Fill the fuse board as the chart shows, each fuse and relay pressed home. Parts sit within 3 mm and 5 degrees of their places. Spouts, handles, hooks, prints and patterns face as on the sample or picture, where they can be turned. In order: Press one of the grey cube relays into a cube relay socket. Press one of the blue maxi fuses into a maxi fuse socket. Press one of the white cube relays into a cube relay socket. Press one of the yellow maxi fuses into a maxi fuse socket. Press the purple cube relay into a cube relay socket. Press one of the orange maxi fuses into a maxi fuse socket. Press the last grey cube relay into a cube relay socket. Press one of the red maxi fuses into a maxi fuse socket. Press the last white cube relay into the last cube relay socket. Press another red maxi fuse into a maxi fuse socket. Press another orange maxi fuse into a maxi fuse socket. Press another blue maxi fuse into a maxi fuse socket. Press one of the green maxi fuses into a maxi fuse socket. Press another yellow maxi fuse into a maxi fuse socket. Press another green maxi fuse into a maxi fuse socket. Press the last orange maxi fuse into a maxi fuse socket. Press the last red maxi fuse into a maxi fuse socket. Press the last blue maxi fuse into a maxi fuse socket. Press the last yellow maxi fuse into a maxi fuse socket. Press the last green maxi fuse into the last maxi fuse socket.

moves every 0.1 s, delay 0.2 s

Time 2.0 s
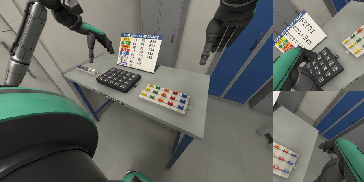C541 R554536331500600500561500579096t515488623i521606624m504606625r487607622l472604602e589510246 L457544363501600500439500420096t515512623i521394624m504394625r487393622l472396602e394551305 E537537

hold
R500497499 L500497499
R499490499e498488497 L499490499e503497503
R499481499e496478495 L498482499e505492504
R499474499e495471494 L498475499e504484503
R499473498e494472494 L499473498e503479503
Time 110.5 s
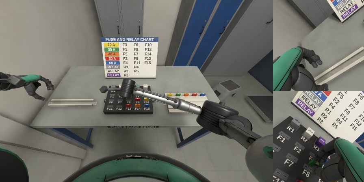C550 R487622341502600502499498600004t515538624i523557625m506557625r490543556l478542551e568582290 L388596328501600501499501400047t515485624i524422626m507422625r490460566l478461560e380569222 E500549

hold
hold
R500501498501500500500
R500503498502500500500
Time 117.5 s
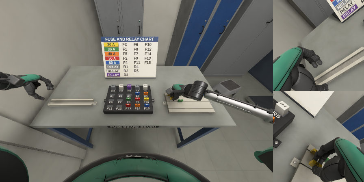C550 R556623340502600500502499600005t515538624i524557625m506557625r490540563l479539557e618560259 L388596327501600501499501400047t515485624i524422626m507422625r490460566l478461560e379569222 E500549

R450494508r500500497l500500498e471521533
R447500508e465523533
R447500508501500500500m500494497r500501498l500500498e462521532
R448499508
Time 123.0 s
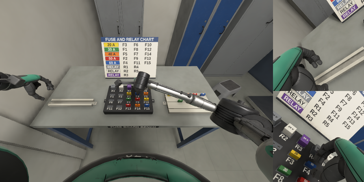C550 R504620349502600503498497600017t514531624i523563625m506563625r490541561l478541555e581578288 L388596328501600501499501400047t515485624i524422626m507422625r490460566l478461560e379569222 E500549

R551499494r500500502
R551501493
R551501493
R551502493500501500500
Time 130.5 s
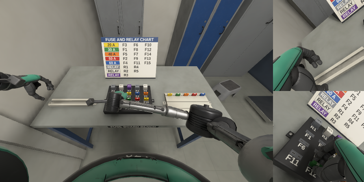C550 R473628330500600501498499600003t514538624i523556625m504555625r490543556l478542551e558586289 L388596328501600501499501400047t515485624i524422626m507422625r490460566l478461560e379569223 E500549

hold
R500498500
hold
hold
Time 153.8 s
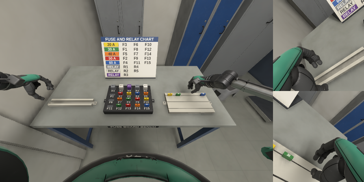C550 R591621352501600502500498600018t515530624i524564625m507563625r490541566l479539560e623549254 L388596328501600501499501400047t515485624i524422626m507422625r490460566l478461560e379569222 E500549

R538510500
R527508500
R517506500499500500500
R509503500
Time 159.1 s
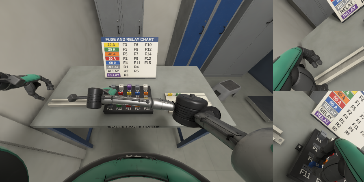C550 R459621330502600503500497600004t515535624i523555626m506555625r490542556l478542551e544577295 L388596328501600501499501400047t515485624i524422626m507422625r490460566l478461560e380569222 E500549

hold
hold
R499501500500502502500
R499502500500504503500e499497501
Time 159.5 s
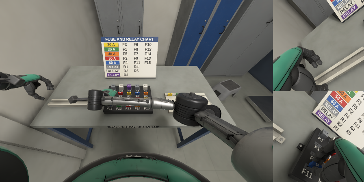C550 R459623330501600503500497600004t515535624i523555626m506555625r490542556l478542551e544577295 L388596328501600501499501400047t515485624i524422626m507422625r490460566l478461560e379569222 E500549

R499502500
R500502500e500493504
R501503501
R502503502
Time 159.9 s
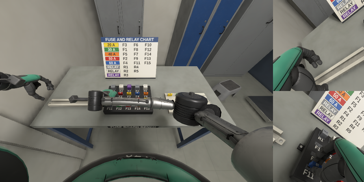C550 R458624330499600503503497600004t515535624i523555626m506555625r490542556l478542551e544576295 L388596328501600501499501400047t515485624i524422626m507422625r490460566l478461560e379569222 E500549

R501506500
R500507500
R500505500
hold
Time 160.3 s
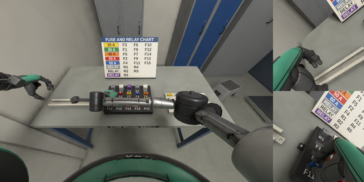C550 R459626330499600503503497600004t515535624i523554626m506555625r490542556l478542551e544576296 L388596328501600501499501400047t515485624i524422626m507422625r490460566l478461560e379569222 E500549

hold
R500506500t502515495i499493497m499493497l500500501
R501510499t504525490i498488495m499489494
R501512499t504529487i497486494m499487493
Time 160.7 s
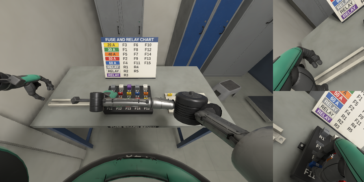C550 R459626330498600503503497600004t515535624i523554626m506555625r490542556l478542551e544576296 L388596328501600501499501400047t515485624i524422626m507422625r490460566l478461560e379569222 E500549

R501513500t504530486i497486494m499487493
R501511500
Ri497484493l501500500
R501507500
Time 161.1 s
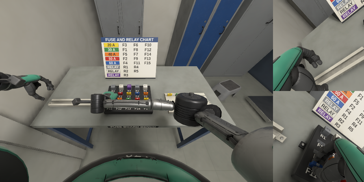C550 R458628330498600504503497600003t515536624i524554625m506555624r490542556l478542551e544577296 L388596328501600501499501400047t515485624i524422626m507422625r490460566l478461560e379570223 E500549

R500502500
R499500500i493486494
R498498500
hold
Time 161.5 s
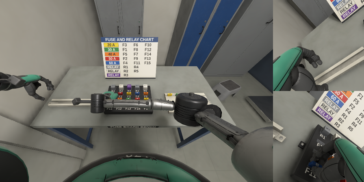C550 R459628330499600503504497600003t516536624i528553625m506554624r490542556l478542551e544577295 L388596328501600501499501400047t515485624i524422626m507422625r490460566l478461560e379569222 E500549

R499498501
hold
hold
Rt502516495i497492497m500493497
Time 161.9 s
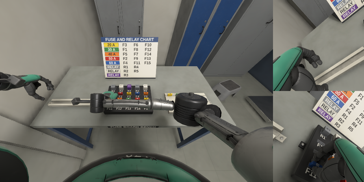C550 R459628330499600503503497600003t515536624i525554626m506555624r490542556l478542551e544577295 L388596328501600501499501400047t515485624i524422626m507422625r490460566l478461560e379569222 E500549

R499499500t500501500i501500500m500499500
Rt500499500i500501500m500501500
R500497500t500499500i500502500m500502500
R501491501t500499499i500502499m500502499
R505485501t500498500i500503500m500503500
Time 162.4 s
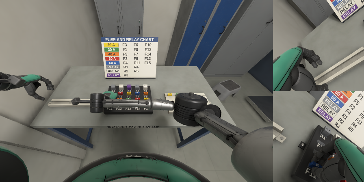C550 R459628330499600503503497600006t514534624i525555626m506556625r490542556l478542551e544577295 L388596328501600501499501400047t515485624i524422626m507422625r490460566l478461560e379569222 E500549

R517482504t501495500i500508500m500506500r500500503l500499501e517493508
R531484507t501496500i499507500r500499504l501497503e530493508
R543491510t500498500m500504500r500497504l500498505e541495504
R550497512r500498505l500499503e547496499
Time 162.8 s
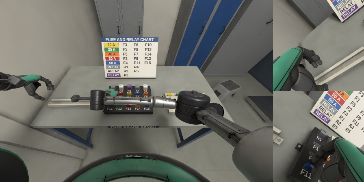C550 R462622331498600503503497600013t515531624i525559626m506559625r490542557l478542551e547575297 L388596328501600501499501400047t515485624i524422626m507422625r490460566l478461560e380569222 E500549

R552500512500500499500r500500504l500500502e549496496
R552501512r500500504l500500502e548494493
R552500513499499499500
R552500513r500500502
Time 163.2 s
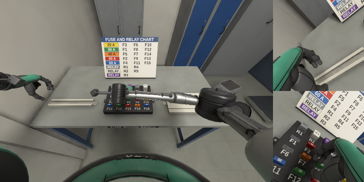C550 R482620335499600503503497600019t515529624i524564625m506563625r490540563l478539556e566573297 L388596328501600501499501400047t515485624i524422626m507422625r490460566l478461560e379569222 E500549

R552501512l501500502
R552501512500500499500e542487483
R552500513e539484482
R552501513l500500501e537485479
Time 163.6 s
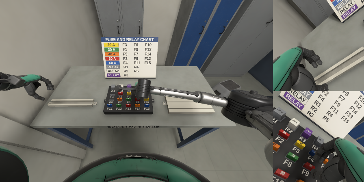C550 R505620341500600502502498600019t515529624i524564625m506563625r490540565l478539558e587570291 L388596328501600501499501400047t515485624i524422626m507422625r490460566l478461560e379569222 E500549

R552501512
R553502512499500499500
R552503512
R550506513
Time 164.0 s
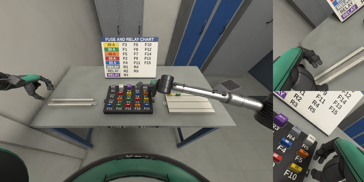C550 R527620346500600502502498600019t515529624i524564625m506563625r490541566l479539559e603563282 L388596327501600501499501400047t515485624i524422626m507422625r490460566l478461560e379569222 E500549

R544509511500499499500
R536511509e512491487
R525510506
R516507504
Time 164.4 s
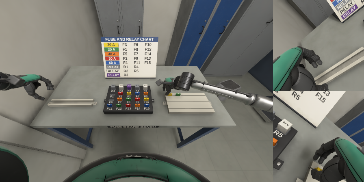C550 R548623351502600501501499600019t515529624i524564625m506563625r490541566l479539559e613558272 L388596328501600501499501400047t515485624i524422626m507422625r490460566l478461560e379569222 E500549

R508503502
hold
R500500500
hold
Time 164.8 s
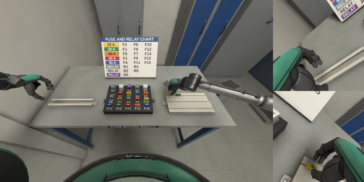C550 R556626353502600501501499600019t515529624i524564625m506563625r490541566l479539559e615556270 L388596327501600501499501400047t515485624i524422626m507422625r490460566l478461560e379569222 E500549

hold
R500504500
R500509500
R500512500499500500500
R500511499t500502500i500497500m500498500
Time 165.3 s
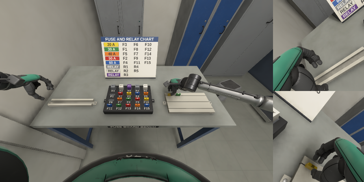C550 R557627353502600501501499600019t515529624i524564625m506563625r490541566l479539559e615556270 L388596328501600501499501400047t515485624i524422626m507422625r490460566l478461560e379569222 E500549

R500508499t500504500i500495500m500496500
R500506500t500504500
R500504500t500504500i500495500m500496500
Rt500504500i500495500m500496500
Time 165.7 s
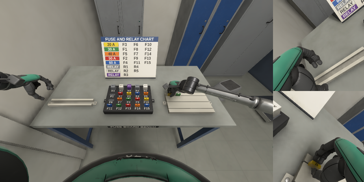C550 R557631353502600500501500600014t515532624i524560625m506561625r490541566l479539559e614558270 L388596327501600501499501400047t515485624i524422626m507422625r490460566l478461560e379569222 E500549

Ri500495500m500496500
R500499500t500504500i499494500m500496500
R500494500t500502499i499498499m500500499
R500487500t501508497i499497498m500498498r500500499l500500499
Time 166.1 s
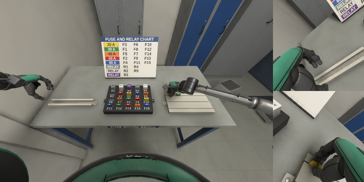C550 R557632353502600501501499600007t515535624i525556626m506557625r490541566l479539559e614559270 L388596327501600501499501400047t515485624i524422626m507422625r490460566l478461560e379569222 E500549

R500477500t502513495i498495497m500496497r500500497l501500497
R497469499
R483468497i498493498m500495498r500500497
R468473496t501510497r500500497l500500498e491498515
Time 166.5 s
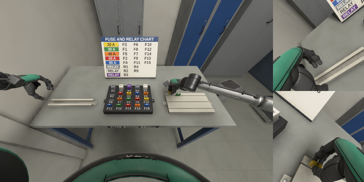C550 R556625353502600501501499600005t515536624i524556625m506557624r490541564l479539558e615557270 L388596327501600501499501400047t515485624i524422626m507422625r490460566l478461560e379569222 E500549

R455484494l500500498e483504523
R447494494i499493497r499500497l500500498e476511528
R444500493r499500497l500501498e471515529
R445500493e467515528
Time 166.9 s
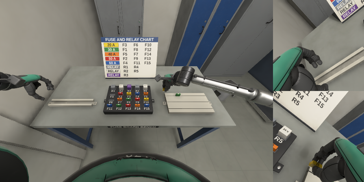C550 R541616351502600501501499600005t515536624i523555626m506556624r491540561l479539555e611556275 L388596328501600501499501400047t515485624i524422626m507422625r490460566l478461560e379569222 E500549

R445499493501500500500i499494498r500501497l500501498e464514526
R445500493e461513525
R445500492e459512523
R445500493r500501499l500501499e457510521
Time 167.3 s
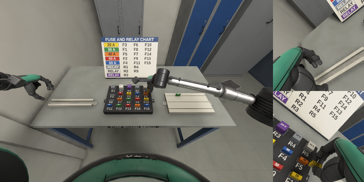C550 R517616348502600501501499600005t515536624i524555625m506556624r490541558l478540553e597563288 L388596328501600501499501400047t515485624i524422626m507422625r490460566l478461560e379569222 E500549

R445500493e454508518
R445499493501499501500e453507514
R446499492r500502499e452505511
R446500492e450504508
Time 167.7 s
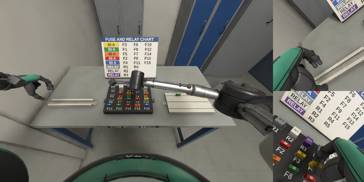C550 R493616345502600501501499600005t515536624i524555625m506556624r490542556l478541551e578567297 L388596328501600501499501400047t515485624i524422626m507422625r490460566l478461560e379569222 E500549

R445500493e448502505
R447501493e449500502
R458507495
R472513496
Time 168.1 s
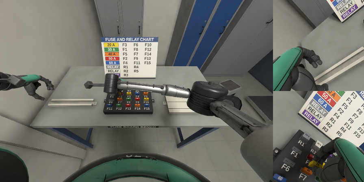C550 R469616342501600502500498600005t515536624i524555625m506556624r490543556l478542551e556569301 L388596328500600501499501400047t515485624i524422626m507422625r490460566l478461560e379569222 E500549

R486515498
R496512499
R501507500
hold
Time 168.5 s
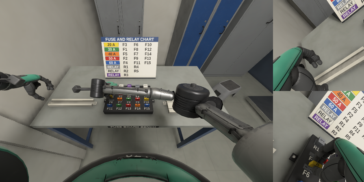C550 R459622341501600502500498600005t515536624i524555625m506556624r490543556l478542551e543570299 L388596328501600501499501400047t515485624i524422626m507422625r490460566l478461560e380569222 E500549

hold
hold
R499501499501504501500
R499502498502507501500
R499503499
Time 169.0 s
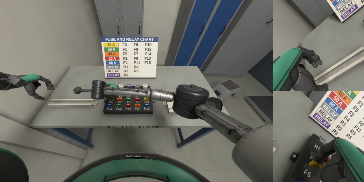C550 R459623341501600502500498600005t515536624i524555625m506556624r490543556l478542551e543571299 L388596328501600501499501400047t515485624i524422626m507422625r490460566l478461560e379569222 E500549

R500504500501502500500
R501504501
R501504501
R501505501
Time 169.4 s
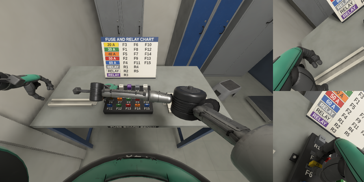C550 R459624341500600504507496600005t515536624i524555625m506556624r490543556l478542551e541572298 L388596328501600501499501400047t515485624i524422626m507422625r490460566l478461560e379569222 E500549

R500507500
hold
hold
hold
